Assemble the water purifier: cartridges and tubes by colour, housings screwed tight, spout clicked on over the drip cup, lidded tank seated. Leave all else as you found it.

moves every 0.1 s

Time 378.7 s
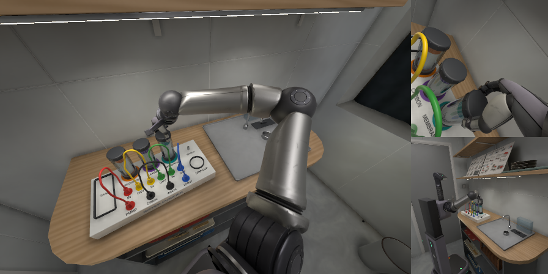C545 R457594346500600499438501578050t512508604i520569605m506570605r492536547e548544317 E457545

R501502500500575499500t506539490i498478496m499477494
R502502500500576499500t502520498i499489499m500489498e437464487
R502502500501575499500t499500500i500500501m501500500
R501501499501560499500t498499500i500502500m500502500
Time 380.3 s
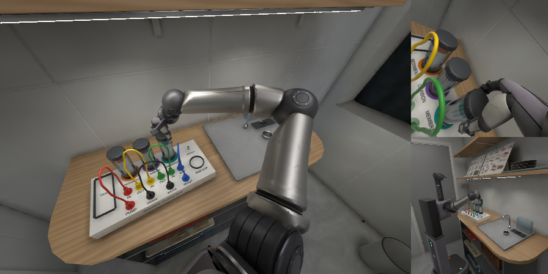C545 R458594345501600499417502556065t512500605i520578605m505578605r492534555e549545317 E457545

R500499500501431502500
R500499501501431502500
R500499500501430502500
R499499499501430502500
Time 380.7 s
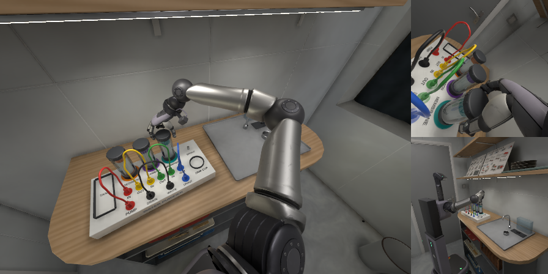C545 R458595346502600500401502484065t512500605i520578605m505578605r492534555e549553321 E457545

R499498498501430502500t500499500i500499500m500499500
R499498498500430502500t500503500i500495500m500495500e447506514
R499498498500430501500
R499499498500444501500i500495500m500495500
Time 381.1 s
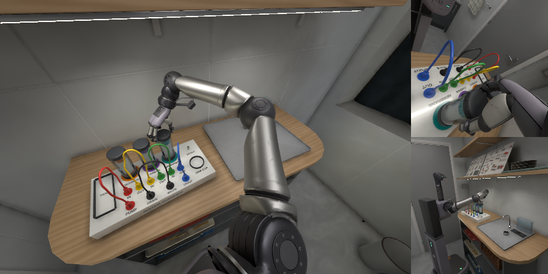C545 R458594346501600500440501420059t512502605i519574605m505574605r492534555e533555325 E457545

Rt500503500i500497500m500501500
Rt500503500
R501499499500496500500t500503500
Rt500503500
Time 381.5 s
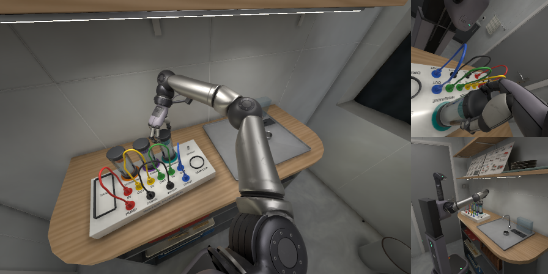C545 R458594346500600500458500409056t512505605i519572605m505575605r492534555e525555326 E457545

Rt501515499i500491500m500491499r500500499
Rt502531495i499483499m500483497r500500497
Rt503541489i499477496m500479495
R500499498500505500500t502533493i499482498m500485497
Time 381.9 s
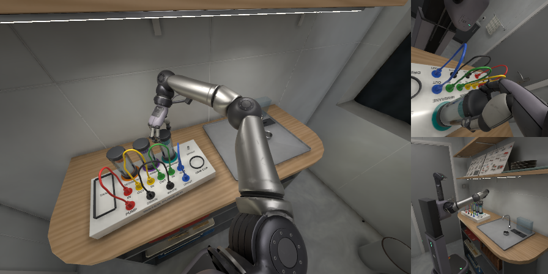C545 R458594346500600500457500409050t513508605i520570605m505571605r492534553e525556326 E457545

R500499498500523500500t501526495i499484498m500487498r500500498
R500498498500544500500t501519498i499488499m500491499r500500498
R500499498500560500500t501514498i498491499m500493499r500500498
R500499499500567500500t501510499i498493499m500495499r500500498e557498488
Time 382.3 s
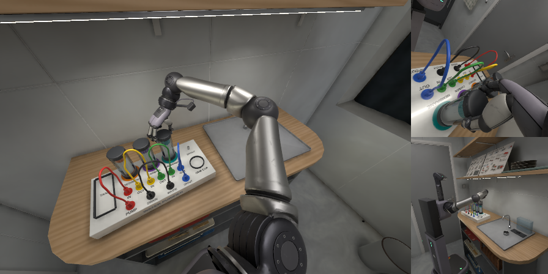C545 R458594346501600501422501437051t512507605i520571605m506572605r492534550e535555325 E457545

R500499499500570500500t501507500i499494500m500496500r500500498
R500499499500570501500t502505500i499495500m500497500r500501498
R500499499500569501500t502503500i499495500r500501499e532491485
R500500499500568501500t501505500i499493500m499496500r500501500
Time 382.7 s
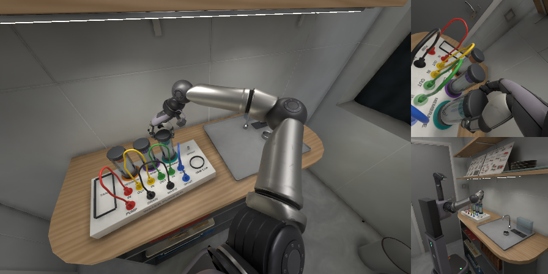C545 R458595346502600501400502509053t513507605i520572605m506573605r492535548e550553320 E457545

R500500499499567501500t501509500i499492500m499494500
R500500499500567501500t501511499i499491499m500493499r500501499
R500500499500568500500e479462488
R501500499501569500500t502509499
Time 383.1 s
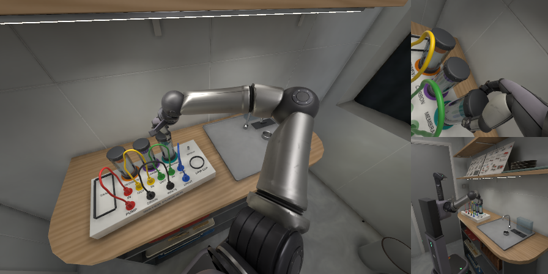C545 R458595346501600499432501573051t512508604i520571605m506572605r492536548e549544316 E457545

R501499500501570499500t502506500i499493500m500495499
R502499500502571499500t501504500i499495500m500497500e444463487
R502499500501572499500t500502500i500498500m500499500
R502499500501569499500t499500500i500501500m500501500
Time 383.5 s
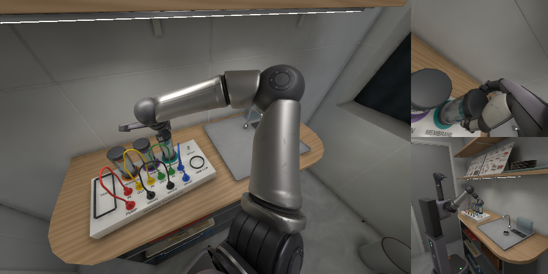C545 R458595346499600499503501600053t514507604i521572605m506572605r492536548e534532313 E457545

R501499499501549499500t498499500i500502500m500502500
R500499499501523499500t499498500i499503500m500504500
R499499499501488499500t500497500i500504500m500505500e510503503
R500499499501460500500t501494500i500505500r500499503
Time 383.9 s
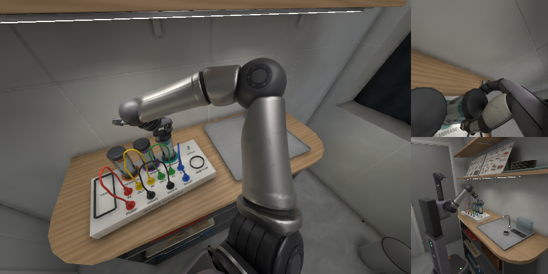C545 R458595346500600500525500597060t512504604i520576605m506577605r492536548e524529310 E457545

R500499498500442500500t501496500r500499504
R500499498500434501500r500499505e561528512
R499499497501432501500r500499504
R499499498501432501500r500499504
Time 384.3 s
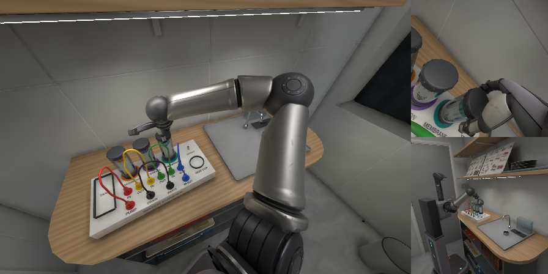C545 R458595346500600499456501590065t513500604i520578605m506578605r492534553e540536314 E457545

R499498498501431501500
R499498499501431501500e529543513
R499498500501431501500
R500499501501432502500
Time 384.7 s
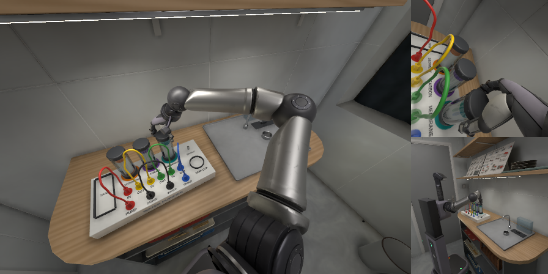C545 R458595345501600499406502535065t513500604i520578605m506578605r492534555e551548318 E457545

R500499501501432502500
R500499500501431502500
R499498499501431502500
R499498498501430502500t500504500i499495500m499497500
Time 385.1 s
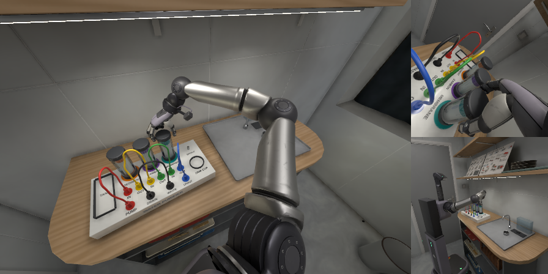C545 R458595346501600500407501462065t513500604i520578605m506578605r492534555e545554322 E457545

R499499498500430501500t500506500i499494500m499495500
R499499498500433501500i500494500m500495500
R499499498500451501500i500498500m500499500
Rt500514499i500493500m500494499r500500499
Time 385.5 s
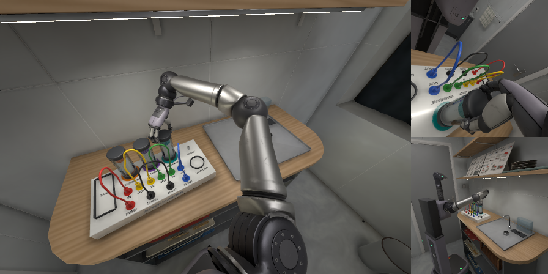C545 R458595346500600500451500413055t513505604i520573605m505574605r492534555e529554325 E457545

Rt501526497i499487500m500489498r500500497
Rt501528496i499486499m500487498
Rt501524496i499486499
Rt500517498i499490499m500490499r500500498
Rt500513499i500492500m500493500r500500498
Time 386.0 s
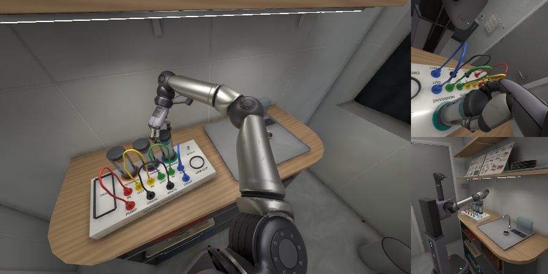C545 R458595345500600500455500411051t513508605i520571605m505572605r492534552e526555326 E457545

Rt500510500i500494500m500495500r500500498
Rt500508500i500496500m501496500r500500498
R500499499500502500500t500506500i500497500m501497500e503504501
R500499499500519500500t500510499i499495500m500496499r500501499
R500499499500540500500t500515499i499493500m500493499r500501499
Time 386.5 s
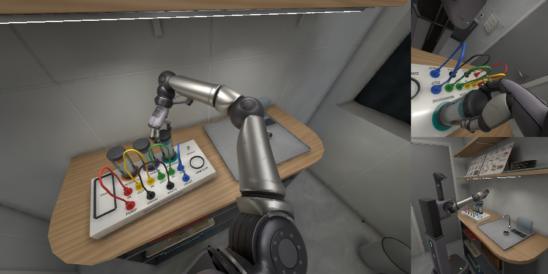C545 R458595346500600500452500412052t513507605i520571605m505572606r492534549e528555326 E457545

R500498499500557500500t501517498i499491499m500492498r500501499
R500498498500566500500t501515499r500501498
R500499498499569500500t501512499i499492499m500493499e551497486
R499499498499569501500t501508500i499494500m500495500
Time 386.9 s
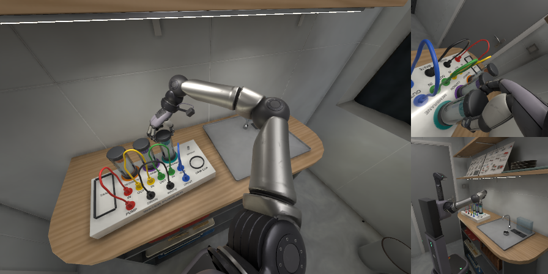C545 R458595346502600501408502461051t512508605i521571605m505573605r492535548e543554323 E457545

R499499499500568502500t501506500i499495500m500496500
R499499499500567501500t502504500i499496500m500497500r500500501e521483484
R500499499500567501500t502505500i499495500m500496500r500500502
R500499499500566501500t502508499i499493500m500494499
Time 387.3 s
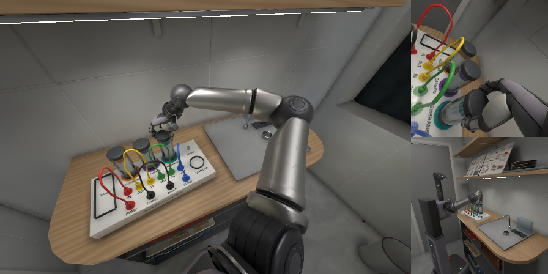C545 R458595346501600500406501533052t513507605i520572605m505573605r492535548e551549318 E457545

R500499499500567500500t502510499m500493499r499500500e480461486
R501499499501568500500
R501499500501570499500t501507500i499494500m500495500r500501498e454458487
R501499500502571499500t501505500i499495500m500496500r500500499
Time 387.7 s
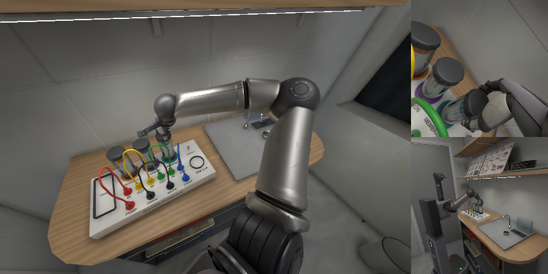C545 R458595345500600499453501588051t514508604i521572605m506573605r491536548e543536313 E457545

R501499500501571499500t500502500i499498500m500498500
R502499500501570499500t499500500i500501500m500501500r500499501e436478488
R502499500501553499500t499499500i500502500m500502500r500500501
R501499499501528499500t499498500i500503500m500504500
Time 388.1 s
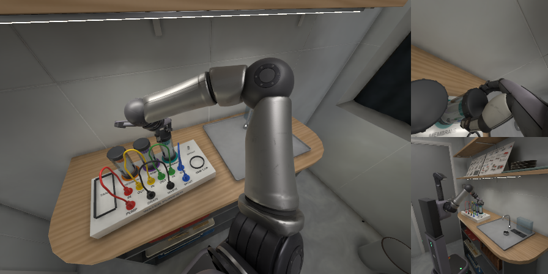C545 R458595346500600499525501597055t513506604i521573605m506573606r491535548e525528310 E457545

R500499499501494500500t501497500i500504500m500505500
R500499499501465500500t501494500i500504500m500504500r500499502e532507506
R500499499500445500500t500495500r500499504
R500499498500435500500t499497500i499501500r500499505
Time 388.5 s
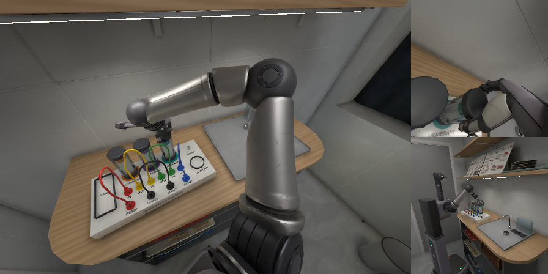C545 R458595346500600500505500600064t513501605i521578605m506578606r491535550e530529311 E457545

R499499498500432501500r500499504e559534513
R498499498501431501500r500499503
R499499498501431501500t500501500
R499498499501432502500
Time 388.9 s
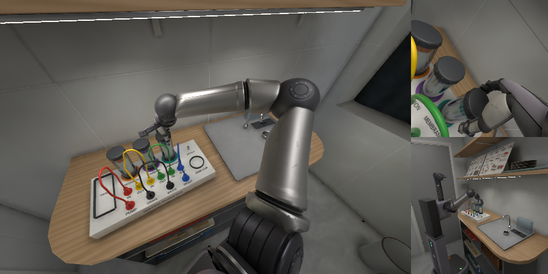C545 R458595346501600499435501576065t513500604i520578605m506578606r491533555e547540315 E457545

R499498499501433502500
R500499500501433502500
R500499501502433501500
R500499500502432501500
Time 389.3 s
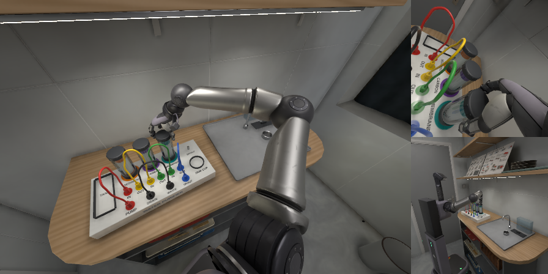C545 R458595346501600499401501513065t513501604i520578605m506578606r491533555e550551319 E457545

R499498499501431502500e467516518
R499498498500431502500t500501500i500499500
R499499499500431502500t500505500i500495500m500495500
R499499499500431501500
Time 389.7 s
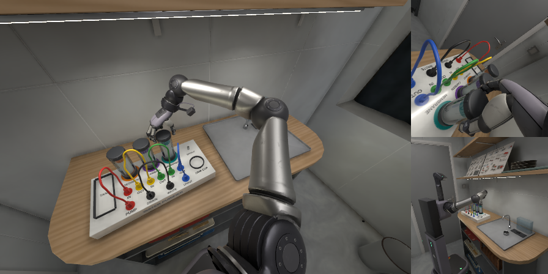C545 R458595346501600500419501442062t513502604i520576605m506577606r491533555e539555324 E457545

R499499498500444501500t500505500i500495500
Rt500501500i500499500m500500499
Rt500512500i500495500m500495499r500500499
R501499499t501527496i499487499m499487498r500500498
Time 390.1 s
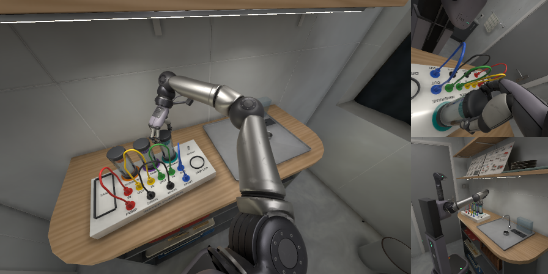C545 R458595346500600500455500411054t514506605i520573605m506574605r491533555e527555326 E457545

Rt502537491i499481498m499482497
Rt501532493i499483498m500485497r500500498
Rt501525495i499486499m500487498r500500498
Rt500518498i499490500m500490499r500500498
R499499498500505500500t499511499i499493500m500494500r500500498
R499499499500523500500t499509500i499495500m500495500r500500498
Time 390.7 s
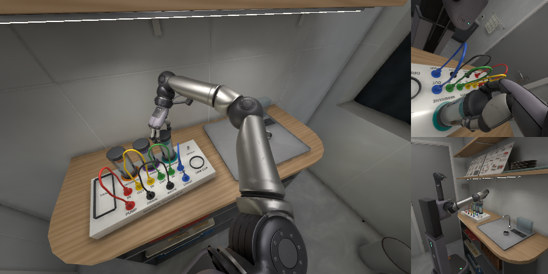C545 R458595346500600500455500411051t514508605i520571606m505572605r491533551e526555326 E457545

R499499499500544500500t499507500i499496500m500497500r500501498
R500499499500560500500t500506500i499497500
R500499499500567500500t500510499i499495499m500496499r500501499e556499488
R499500499500569500500t501515499i499492500m500492499r500501499
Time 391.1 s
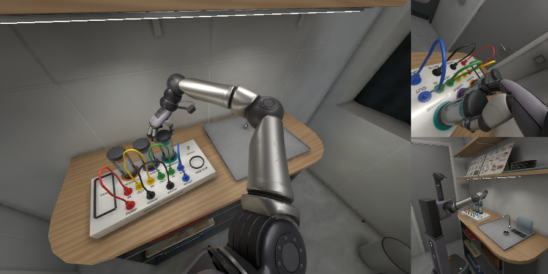C545 R458595346501600501415501447052t513507605i520572605m505573605r491535549e540554324 E457545

R499500499500570501500t501521497i499488499m500488498
R499499499500569501500t501518497i499489499m500489498r500501499
R499499499500568501500t501514499i499491500m500492499r500501499e518480484
R499499499500566501500t501510499i499493500m500494499
